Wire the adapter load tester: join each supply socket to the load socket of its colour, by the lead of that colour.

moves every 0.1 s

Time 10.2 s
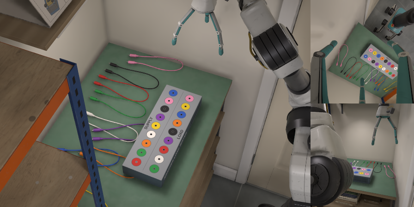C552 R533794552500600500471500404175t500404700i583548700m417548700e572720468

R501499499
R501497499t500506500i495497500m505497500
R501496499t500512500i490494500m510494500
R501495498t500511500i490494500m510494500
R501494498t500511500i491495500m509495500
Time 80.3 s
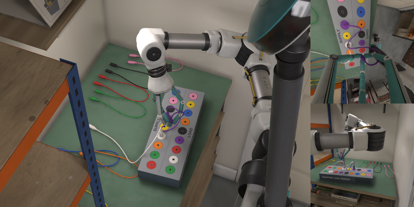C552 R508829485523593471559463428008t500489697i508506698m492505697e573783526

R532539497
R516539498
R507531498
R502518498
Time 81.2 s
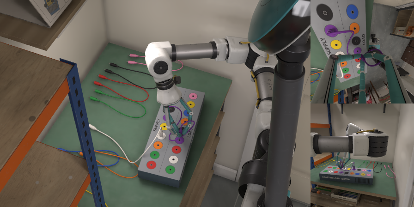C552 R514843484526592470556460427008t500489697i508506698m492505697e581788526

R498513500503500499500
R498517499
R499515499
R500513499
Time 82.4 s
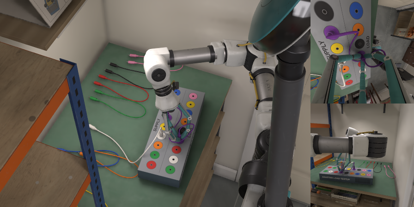C552 R513851485527592472555461426008t500489697i508506698m492506697e580790526

R502498498504500504500t500498501i501499500m498499500
R503497496508500507500t500493502i507503502m492503502
R504495495512500511500t500493502i508503502m492504502
R505491493516501515500t500495501i507503501
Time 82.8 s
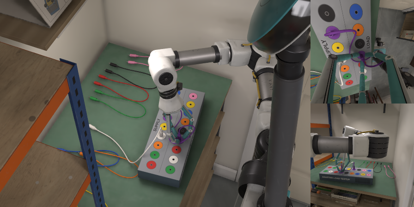C552 R514850485518597482558474423023t500482700i515509699m485509699e584789526

R506487493518501517500i502501500
R506484493516501515500
R504483494511500511500
R502487496506500506500
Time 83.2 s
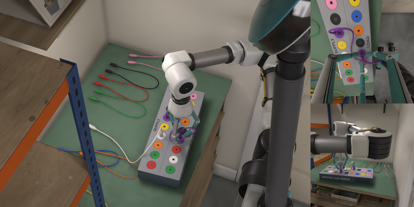C552 R514846484501600499560498420025t500481700i516509699m484510700e591786525

hold
hold
hold
R501498500t500503500i498499500m502498500
R501497500t500505500i496498500m504497500
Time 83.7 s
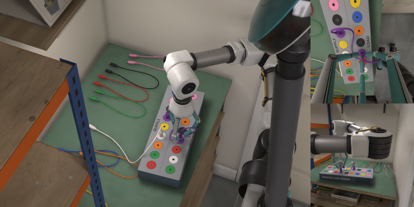C552 R514845484500600500560500420024t500482700i516509699m484509700e591786525

R501497500t500505500i496498500m504497500
Rt500505500i496498500m505498500
Rt500505500i496498500m505498500
Rt500505500i496498500m505498500
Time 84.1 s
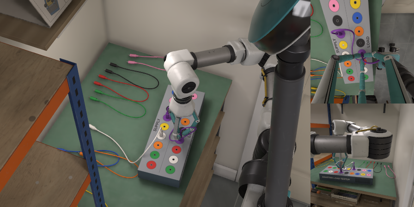C552 R514844485500600500560500420010t500489700i511506699m490506700e592786525

Rt500505500i496498500m504497500
Rt500505500i496498500m504497500
Rt500501500i496497500m500499500
Rt500505498i495497498m506497498
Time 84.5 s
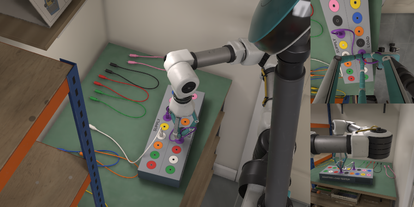C552 R514844485500600500560500420004t500493700i508505700m493504700e592786525

Rt500509496i490494495m511493495
Rt500510496i489494495m512493495
R499501500t500509497
R498503501
R497507502
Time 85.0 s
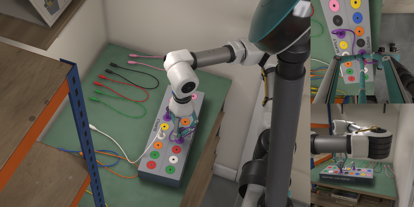C552 R514844485500600500560500420002t500494699i507505699m494504700e591786525

R498511501t500510496i488493495m513492494
R499515500t500511496i487492495m514491494
R500516499t500512496i486491494m515491494
R501515500
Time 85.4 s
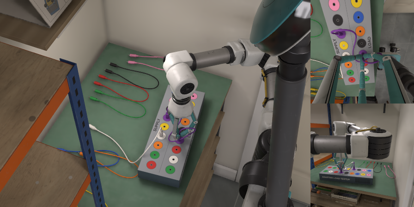C552 R513846485500600500560500420002t500495699i507506699m494504699e591787525

hold
hold
R500505500
R500496500t500505498i491494497m509495496
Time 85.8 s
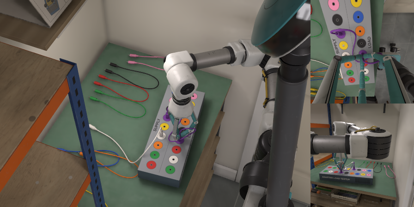C552 R513846485500600500560500420002t500495699i507505698m493504699e592787525

R500485500t500494500i501500500m498501499
R500474500t500486501i508503501m491505500e499491500
R497457500t500486501i510504501m490506501
R490447500
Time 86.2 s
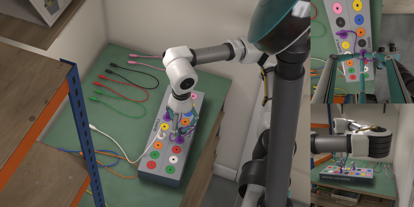C552 R513839486500600500560500420021t500482699i514508699m486508699e590784525

R472448505501499500500t500498500i503502500m497502500
R453457511501497501500
R436474515502495502500
R428487517503493504500
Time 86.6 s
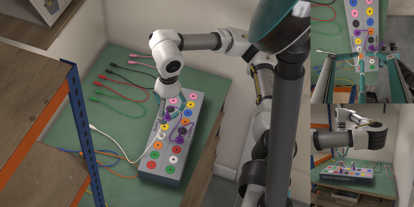C552 R499824489499600500562501422027t500480699i517510699m483510699e575780526

R426496518505491505500e451493495
R426499519505490506500e455493493
R426503519506490507500
R427508518506489507500
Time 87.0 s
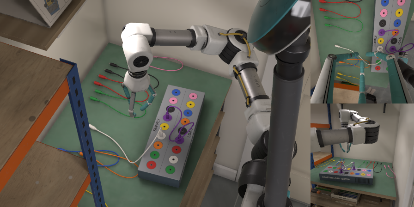C552 R473823496493600504570508429027t500480699i517510699m483510699e557777523

R430522517506489507500
R437535516506489506500
R446551514506490506500
R455560512506491506500
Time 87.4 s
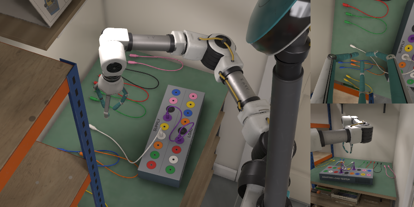C552 R449834502486599509578516440027t500480699i517510699m483510699e543780519

R463561509505493505500
R469555508
R476543506502498502500
R483532504
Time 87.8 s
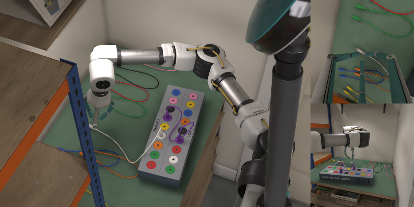C552 R437853506482598512581521445027t500480699i517510699m483510699e537788517

R491518501
hold
hold
hold
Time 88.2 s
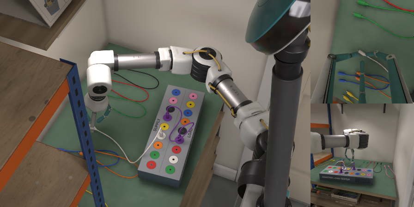C552 R434858507481597513581522446027t500480699i517510699m483510699e535790516

hold
R499512500500498500500e501503500
R499524501500497500500
R499528502
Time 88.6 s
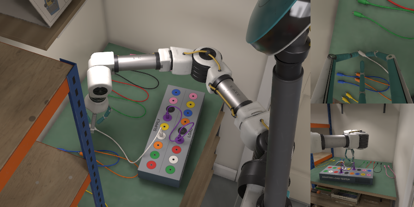C552 R434862507481597512582522447027t500480699i517510699m483510699e535791516

R499521501
R497510501501499501500
R497505501
R497505502501500502500
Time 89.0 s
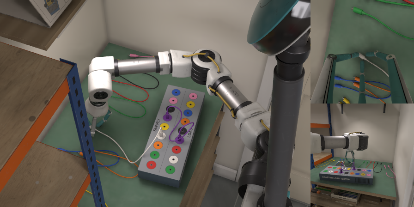C552 R433866507480597513582524449026t500482699i517510699m483510699e535793516

R499505501501500502500
R501504500502500503500
R502504499503500503500t500498501i498499500m502499500
R500505500504500505500t500501500m503499499
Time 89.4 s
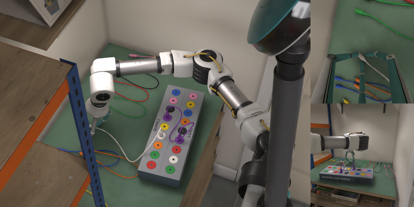C552 R432867508477596514582527449026t500481699i517510699m483510699e536793517

R499505501505500507500t500505499i493496498m508496498
R499504501506500509500t500506498i493496498m507496498
R499503500506500510500t500504499
R500502500506500510500
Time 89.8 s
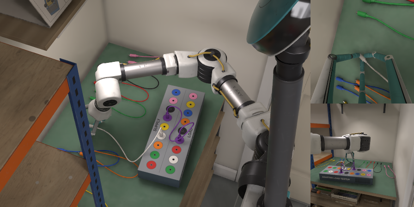C552 R431867509467592521578539451014t500485697i510506697m489506697e541794519

R500501500506500509500
R500498500504501507500t500505500i495497499m505497499
R500493499503501504500t500506499i494497498m507496498
R501483499502500502500t500508498i492495497m509495497
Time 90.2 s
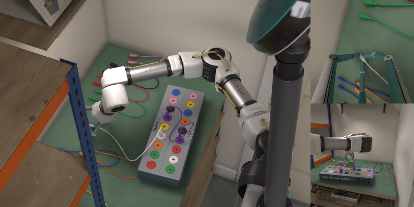C552 R430867509459587526574549453012t500486698i510506697m490506697e544794520

R501475499501500501500t500508498i490494497m511494497
R501477498
hold
Ri490495496
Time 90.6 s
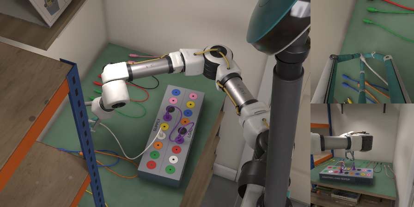C552 R430860509458587526573550454010t500487698i509505698m491505698e545792520

hold
Ri489496496m510495496
hold
hold
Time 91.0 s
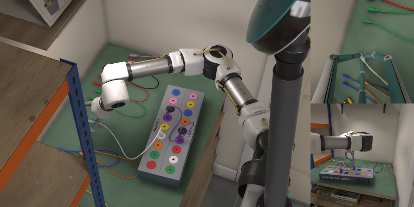C552 R430860509458587526574550454010t500488698i509506698m491505698e545792520

R509490494t500509497i487493494m513493494
R518480489t500515494i479489490m521489490
R531466481498500497500t500516494i479488490m522488490
R540456476495501494500i479489490
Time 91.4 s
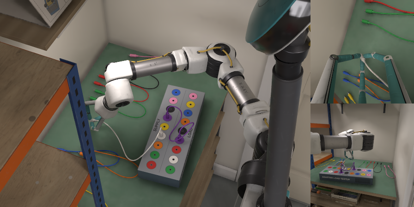C552 R435855506458587526574549454008t500489697i508505697m492505698e548790521

R545450473491502489500i479488490e514478504
R546448473488502485500
R547449472486503481500
R548452471484503479500
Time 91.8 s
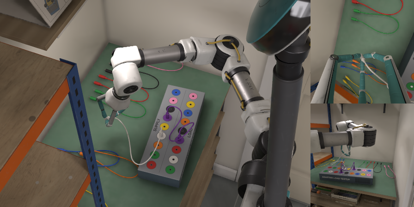C552 R452838497473595516578532447008t500489697i508505697m492505698e552782522

R550458469483503478500
R554466468483503477500
R557478466483504476500e502496500
R559488465483504476500e509495502
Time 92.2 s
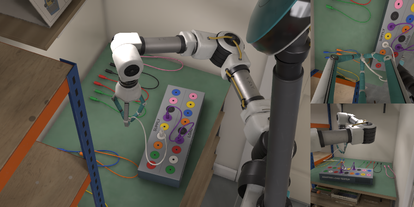C552 R472827485498600497580499440008t500489697i508505697m492505698e551779522

R561495464484504477500e513497503
R562500464486503479500e518504505
R561507464488502482500e521511506
R558516466490502485500
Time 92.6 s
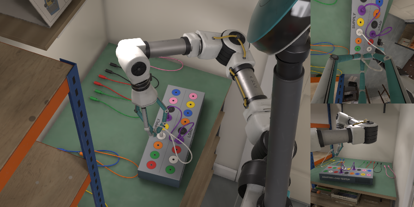C552 R495826472522595480574470440008t500489697i508505697m492505697e557779523

R545530473494501490500
R530539481i478489490m522489490
R515539490499500498500
R506532495
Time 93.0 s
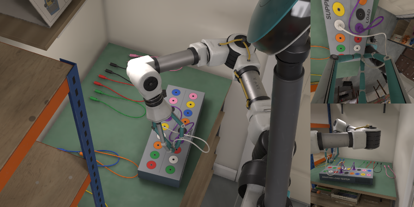C552 R508838465530592475571461441008t500489697i508505697m492506697e563785525

R502519498
hold
hold
hold
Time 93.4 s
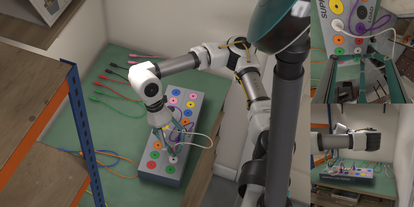C552 R508843464530592474570460441008t500489697i508505697m492506697e564787525

hold
hold
R500507499500500502500
R500514500500500503500
R501518500
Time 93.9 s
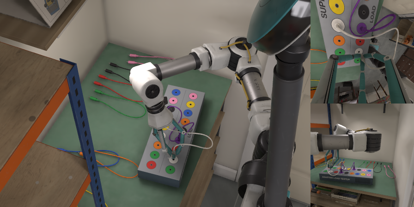C552 R508846465528592474571462441008t500489697i508505697m492506697e565787525

R501515499
R500512499
R499511499
R499508499
